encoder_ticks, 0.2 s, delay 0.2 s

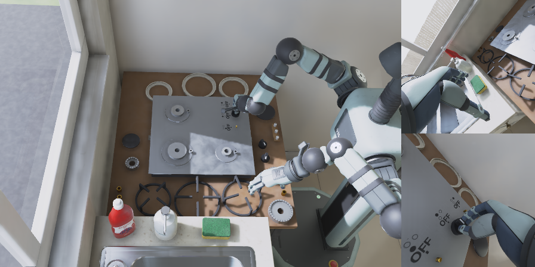R joints 124 5 25 105 67 -17 80, 459 -282 84, 2 -5 -100, -4 -100 5, 7, tips 12 30 104, 19 49 105, 5 49 105, -8 36 47. L joints 156 47 61 126 73 -12 -15, 434 209 321, 0 0 -100, -100 0 0, 81, tips 13 10 103, 18 -89 104, 3 -89 105, -11 -90 102. Torso joints 709. Base. Camera 730 793 1429, -7 -58 -81, -100 3 6
3457,2102,2337,3239,2816,1850,2962,7,12,30,104,19,49,105,5,49,105,-8,36,47,3825,2586,2744,3481,2882,1914,1882,81,13,10,103,18,-89,104,3,-89,105,-11,-90,102,709,0,0,2048

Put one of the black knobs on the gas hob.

3445,2098,2336,3234,2812,1855,2967,0,15,46,98,18,41,102,4,41,101,-8,36,47,3825,2586,2744,3481,2882,1914,1882,81,13,10,103,18,-89,104,3,-89,105,-11,-90,102,709,0,0,2048
